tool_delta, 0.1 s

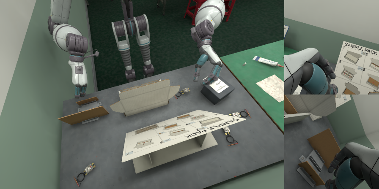R -392 574 364, -45 86 -23, 32 -8 -95, 20, tips 21 38 153, 30 78 154, 6 78 154. L 246 522 369, -44 63 -64, -71 18 68, 17, tips 22 -39 154, 30 -76 155, 6 -76 155. Base. Camera 1489, -7 86 50, 100 8 0

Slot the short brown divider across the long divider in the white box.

R503507533500500500501t500500500i500500500m500500500 L500500500500500500501t500500500m500500500 B500500500
